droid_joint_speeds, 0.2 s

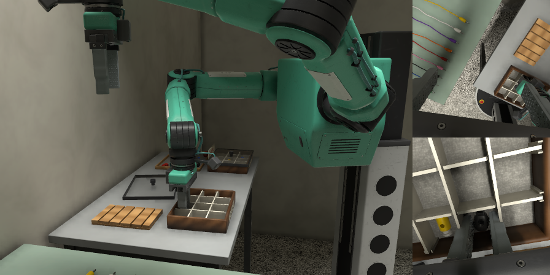R joints 92 -1 -106 91 -88 74 -70, 482 132 19, 0 0 -100, 31 95 0, 21. L joints 124 46 -103 79 111 -106 34, 622 343 374, 0 0 -100, 0 -100 0, 110. Torso joints 556. Camera 508 1000 419, -10 -97 -22, -99 10 -1

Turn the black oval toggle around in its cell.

[0.02, -0.01, -0.01, 0.03, -0.03, -0.01, 0.04, 1.00, 0.00, 0.00, 0.00, 0.00, 0.00, 0.00, 0.00, 0.00, 0.000]
